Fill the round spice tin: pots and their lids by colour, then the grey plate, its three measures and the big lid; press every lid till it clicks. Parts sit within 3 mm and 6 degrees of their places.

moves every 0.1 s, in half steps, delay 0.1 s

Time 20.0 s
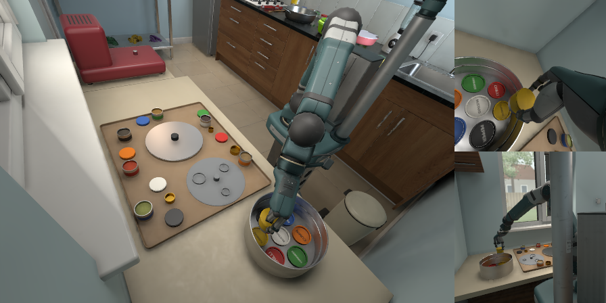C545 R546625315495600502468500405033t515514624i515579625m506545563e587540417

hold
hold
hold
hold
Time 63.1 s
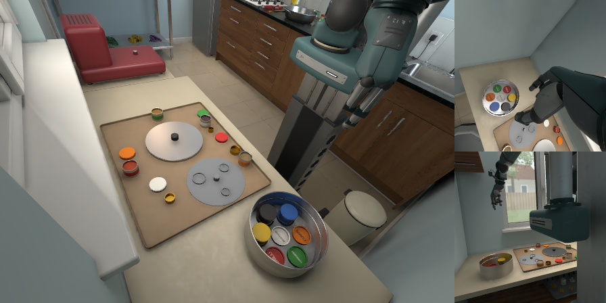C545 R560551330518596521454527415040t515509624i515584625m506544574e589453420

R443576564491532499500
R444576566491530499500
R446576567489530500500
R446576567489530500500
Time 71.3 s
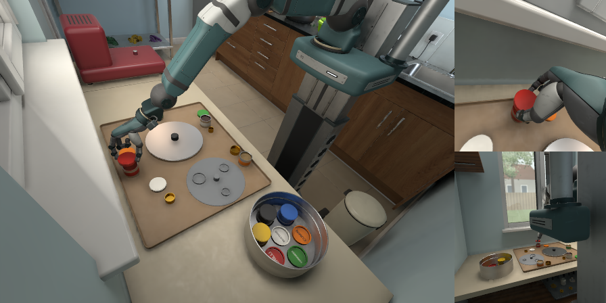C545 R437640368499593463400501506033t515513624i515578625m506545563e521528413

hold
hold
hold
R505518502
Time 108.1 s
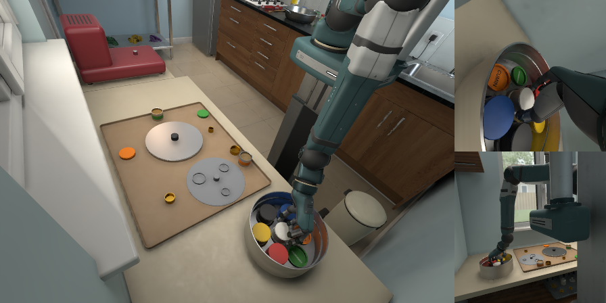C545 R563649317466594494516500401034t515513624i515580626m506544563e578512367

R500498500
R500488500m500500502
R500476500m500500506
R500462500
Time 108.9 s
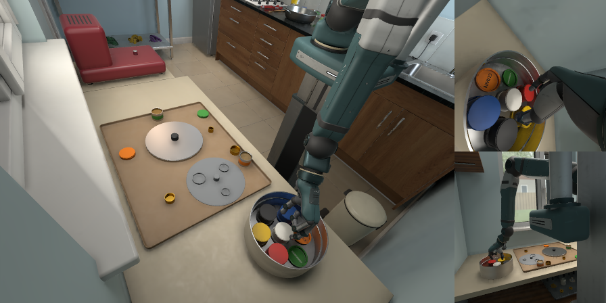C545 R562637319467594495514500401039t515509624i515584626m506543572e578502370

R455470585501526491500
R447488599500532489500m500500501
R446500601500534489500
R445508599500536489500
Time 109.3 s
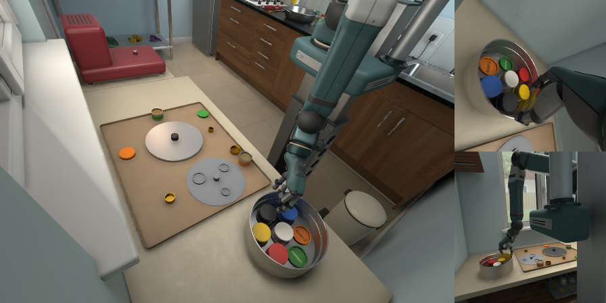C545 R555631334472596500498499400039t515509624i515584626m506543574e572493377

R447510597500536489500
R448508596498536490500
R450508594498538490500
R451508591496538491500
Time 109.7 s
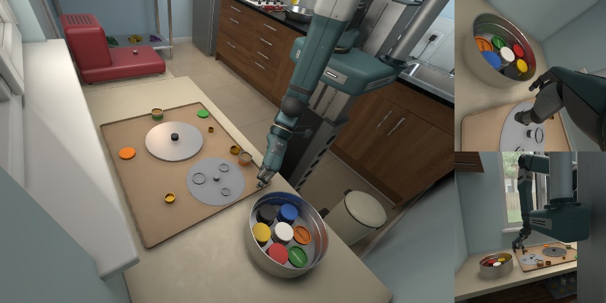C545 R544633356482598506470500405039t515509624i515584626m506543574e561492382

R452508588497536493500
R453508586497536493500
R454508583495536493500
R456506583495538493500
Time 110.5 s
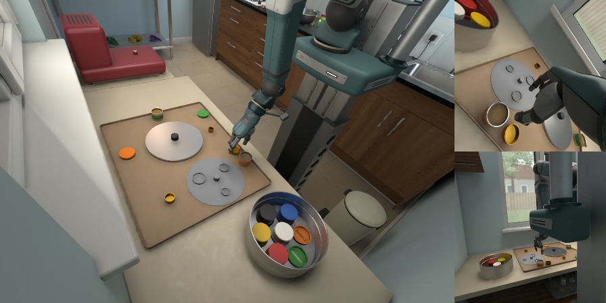C545 R529636387495600505428500431039t515509624i515584626m506543574e540496399

R460506577494538496500
R460506577494538496500
R462506576495536498500
R462506576493536498500
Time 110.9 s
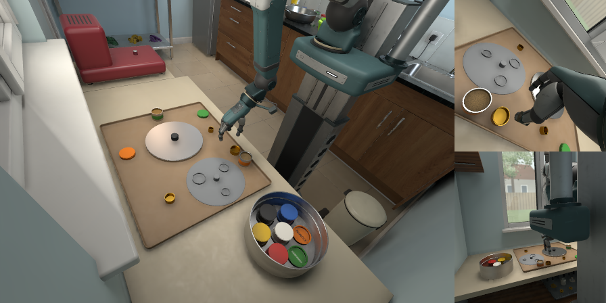C545 R522637402500600501412500453039t515509624i515584626m506543574e531497411

R464506575493538498500
R463506578493538498500
R464508580493536498500
R464508580493536498500
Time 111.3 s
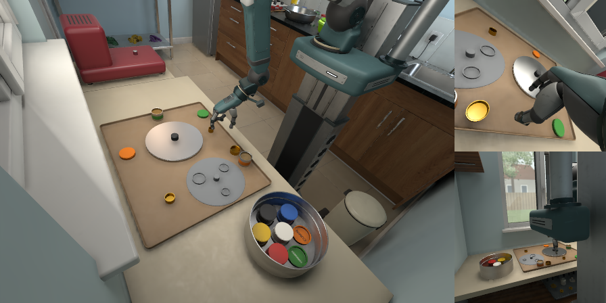C545 R513638419501600495402500481039t515509624i515584626m506543574e525499424

R464506580493536498500
R462506582492538501500
R463508584492538501500
R461508585492536501500
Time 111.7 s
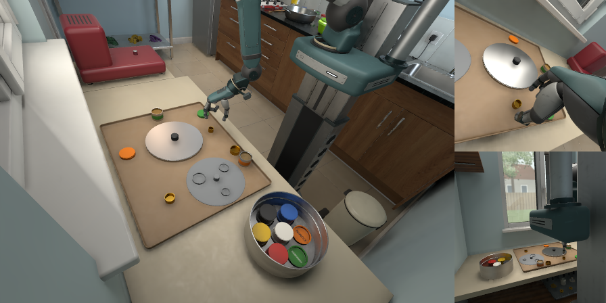C545 R506640434499599489400500507039t515509624i515584626m506543574e521501439

R460506587493536503500
R459508590493536503500
R462512591493536503500
R465520579493530503500
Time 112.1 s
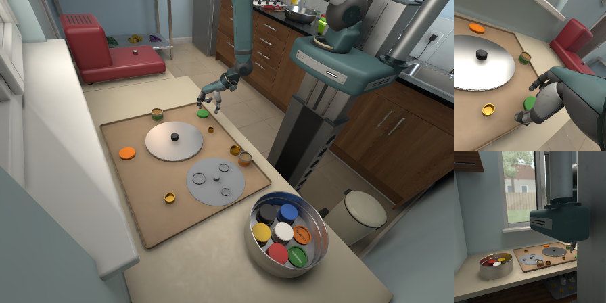C545 R497642451495599484405500532039t515509624i515584626m506543574e520502453

R474524563495522504500
R485516535499512503500
hold
R500500504
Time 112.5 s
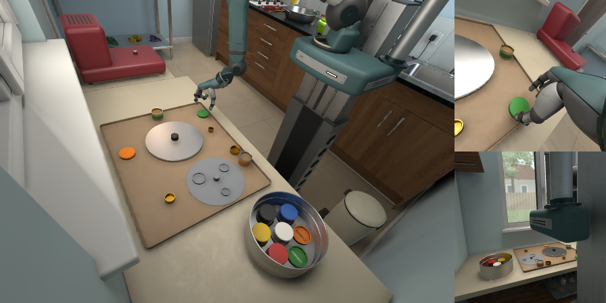C545 R493645462491598481411500545039t515509624i515584626m506543574e520507462

hold
R501500502
hold
R500510500t500499500i500502500
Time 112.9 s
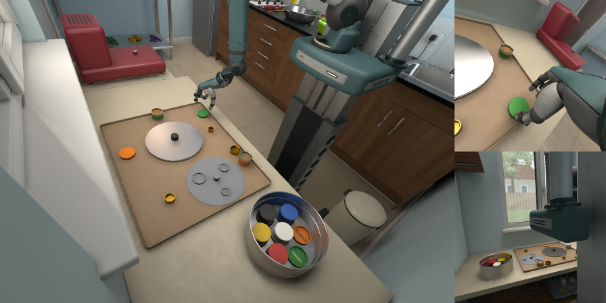C545 R493645462491598482411500545039t515509624i515584626m506543574e520507463

R500528500
R500542500
R500546500
R500538500
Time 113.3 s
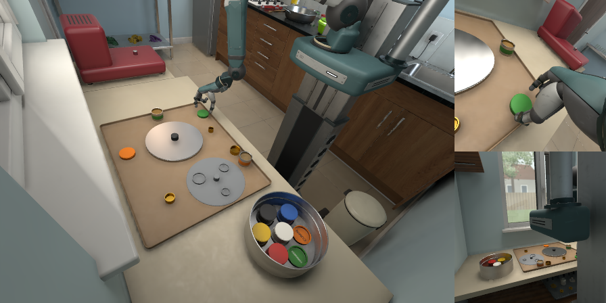C545 R493652462491598482411500545041t515508624i515585626m506543574e519512463

R502526499
R502514499
hold
hold
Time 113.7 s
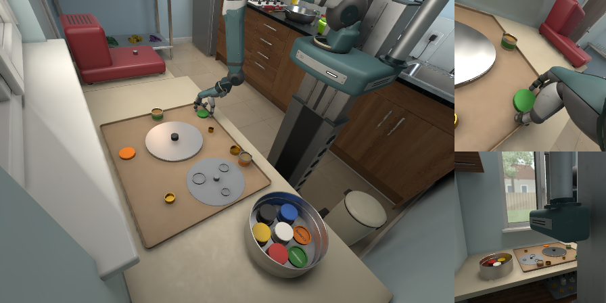C545 R493656462491598482411500545041t515508624i515585626m506543574e517518463

hold
R500502500t500505500i500496500
hold
Rt500505500i500496500
Rt500504500i500495500
Rt500504500i500495500
Rt500499500i500499500
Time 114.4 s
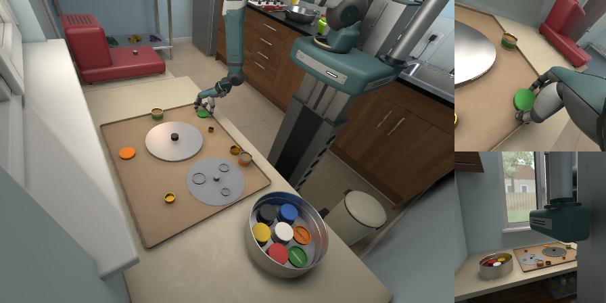C545 R493657462491598482411500545035t515512624i515580626m506543574e517518463

Rt500504500i500496500m500500499
R496498500t500510499i501492499m500500497
R476484494500498500500t500514498i501487498
R452468486500494500500m500500497
R430460477500492500500t501515498i501486498m500500497
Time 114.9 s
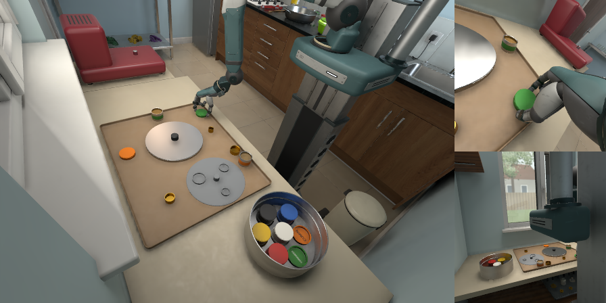C545 R490655461491598481410500544032t515514624i515579625m506543572e517517463

R415460472500490500500m500500497
R406464471500490500500m500500497
R403466470500490500500m500500497
R406468471500492500500
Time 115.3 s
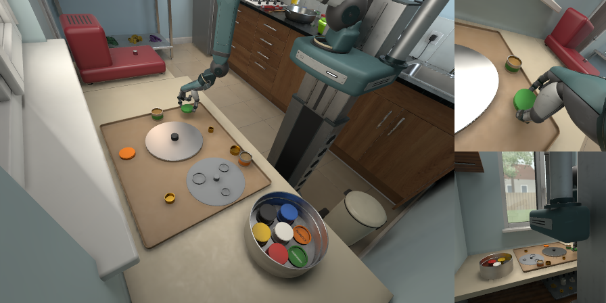C545 R472647456493598481407500538032t515514624i515578625m506544568e518510457

R407466469501492502500m500500497
R405468469501492502500
R408474470500494500500
R423486476500496500500m500501498
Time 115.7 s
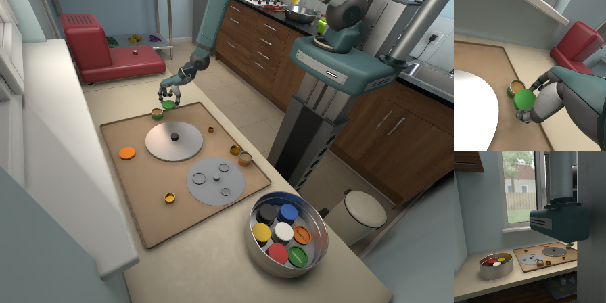C545 R455641450493598481406500533032t515514624i515578625m506544565e518508452

R444496481501496502500
R469502490
hold
R500500500
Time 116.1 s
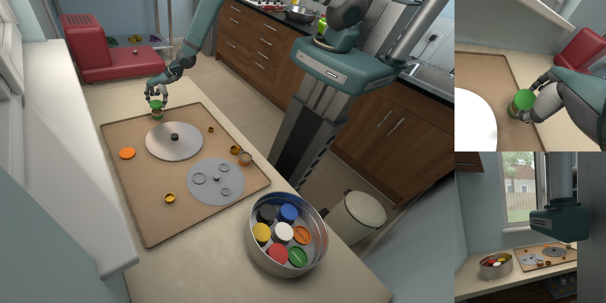C545 R443640447494598481405500530033t515514624i515578625m506545563e517512450

hold
hold
R500500500
R500510500
R498528501498502501500
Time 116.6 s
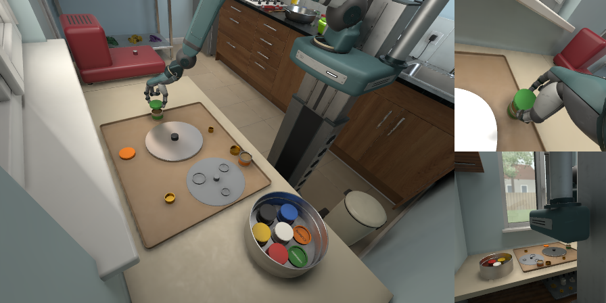C545 R443640447493598481405500530033t515514624i515578625m506545563e517512450

R500538500
R500536500
R500528500
R500520500
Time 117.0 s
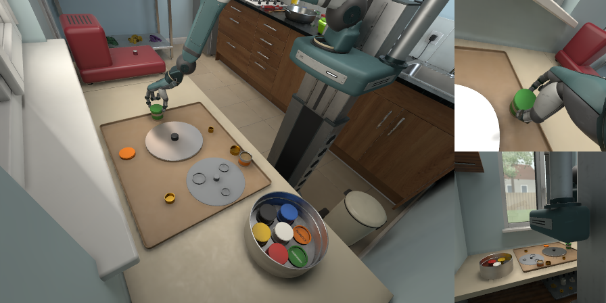C545 R443646446493598480405500531033t515514624i515578625m506545563e516518450

R500514500
hold
hold
hold
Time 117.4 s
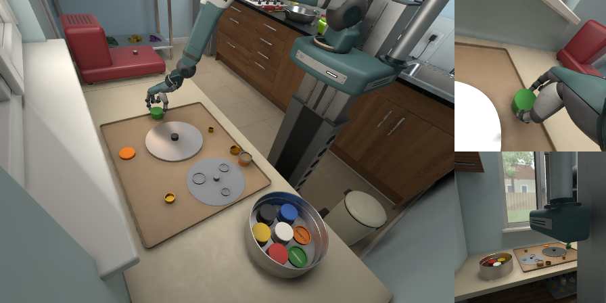C545 R442649446493598480405499531033t515514624i515578625m506545563e515520450

R501500502t501511499i501490499
Rt500504500i500497500
R500500500t500499500i500501500
R500496500t500497500i500503500
R500482500t500495500i500505500
R502468499t500494500i500506500m500499505
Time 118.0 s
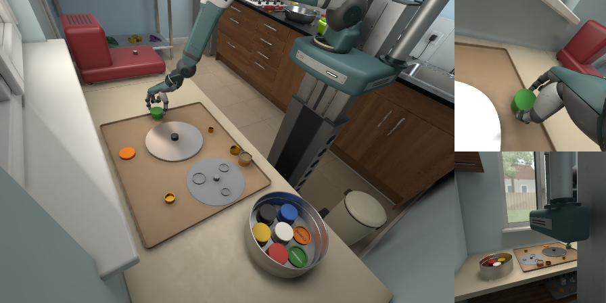C545 R443649447493598480405499531035t515512624i515581625m506545563e515520450

R510468498505494496500t500497500i500504500m500500506
R518480497509488490500m500500506
R522488496510484488500m500500506
R521490494510482488500m500499505
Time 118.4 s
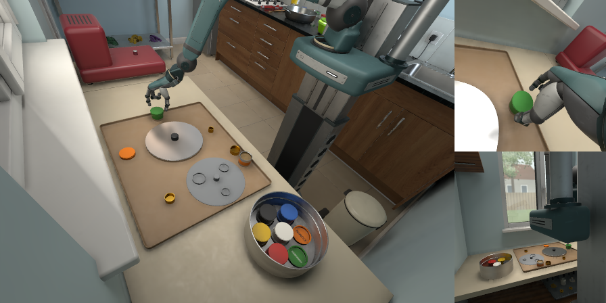C545 R445643447497598483404501527042t515508624i515586625m506544569e516514450

R521494494511482489500
R520500497511482489500
R518502496510482492500m500500501
R518504496510484492500
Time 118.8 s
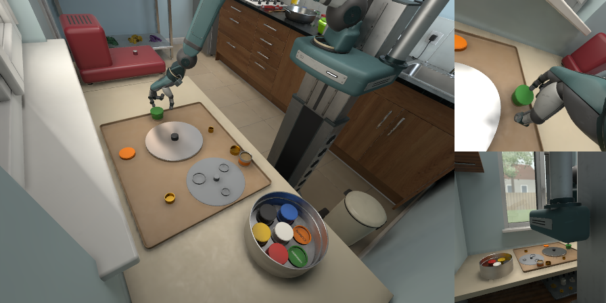C545 R449642446505599490402506517042t515508624i515586625m506543573e517511449

R512512498507490495500
R506522498503496497500
R502530499
R500530500500500500500
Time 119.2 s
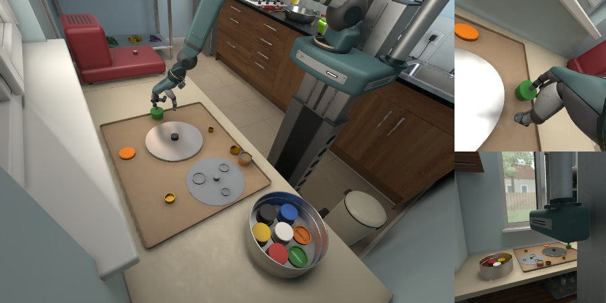C545 R452645446510599496401510508042t515508624i515586625m506543574e517512448

R504534499
R504534499
R506532500i501505501
R508528499i501507501
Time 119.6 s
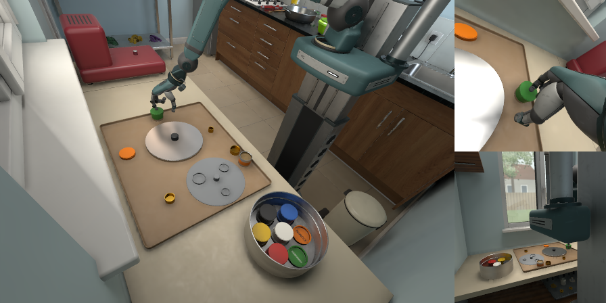C545 R451646446506600496401506508039t515508624i515581624m506543574e516514448

R508506499i501508501
R504484500i501508501
R490476502499502496500i501506501
R477474502497504503500i500501500
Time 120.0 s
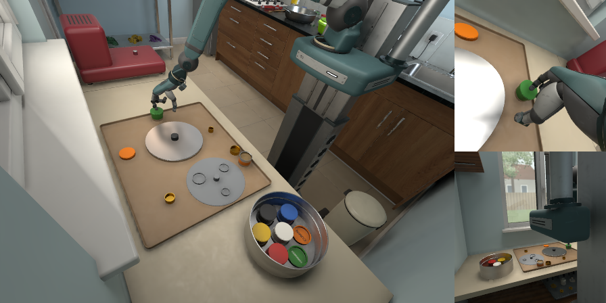C545 R452645446508600496401509508042t515508624i516587625m506543574e517512448

R463486503498506511500i499497500
R450502504497506514500
R463518503498504511500i500497500
R484528502
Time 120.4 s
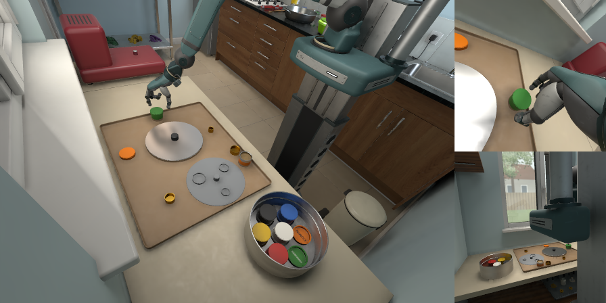C545 R446641446503600494401504510043t515508624i515588626m506543574e517513449

R498534501
R502536499
R502524499
R500508500
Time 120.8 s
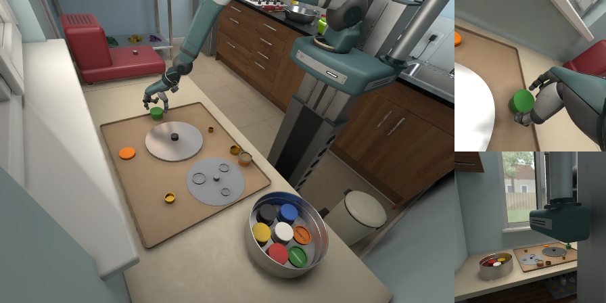C545 R442648446500600493401500512042t515508624i515586626m506543574e515520449

hold
hold
Rt500505501i500496500
R500498500
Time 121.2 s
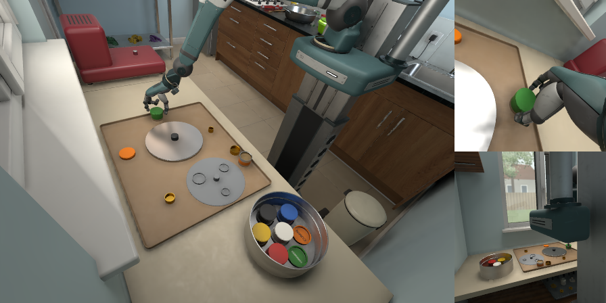C545 R442649446499600493401500512042t515508624i515586626m506543574e515520449

Rt500505500i500496500
Ri500496500
Ri500496500
Ri500498500
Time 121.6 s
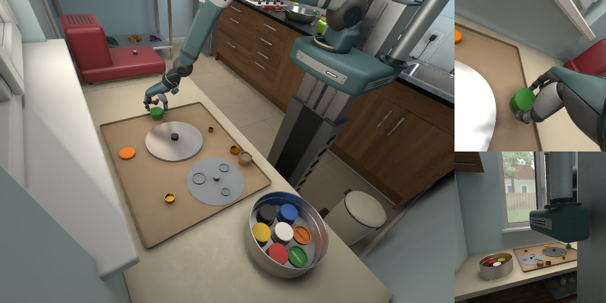C545 R442649446499600493401500512035t515512625i515582626m506543574e515520449

Rt500506499i500494499m500500498
R502494499t501511499i501489499m500500497
R507464491t501513499i501488499m500500497
R518432480498498501500t501515498i501486498m500500497
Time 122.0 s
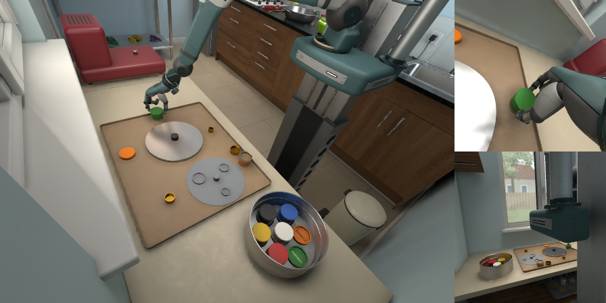C545 R443649446499600493401500512033t515513624i515580625m506543573e515520449

R538422458498494501500m500500497
R560436437500488500500m500500497
R571458420500486500500m500500497
R577476414498484501500
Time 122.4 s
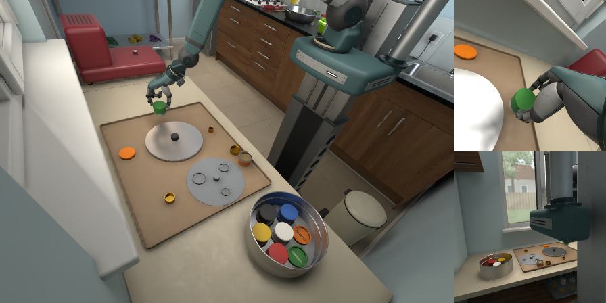C545 R450635439499600493400499507032t515514624i515579625m506543569e519505445

R580488410497482499500i501486498m500500497
R582492410497482499500
R581492408497480499500m500500497
R581494408498480501500
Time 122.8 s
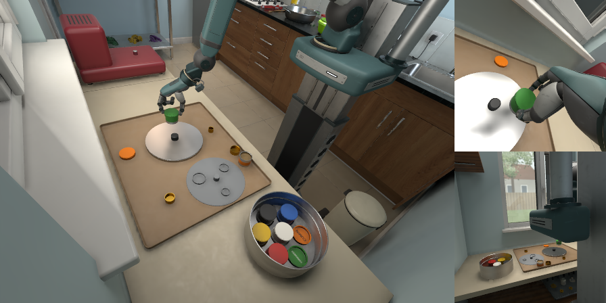C545 R466632421499600492400499496032t515514624i515579625m507543566e523497435

R579492409498478501500
R582494410497478499500m500501499
R581492408497476499500
R581494408497476499500
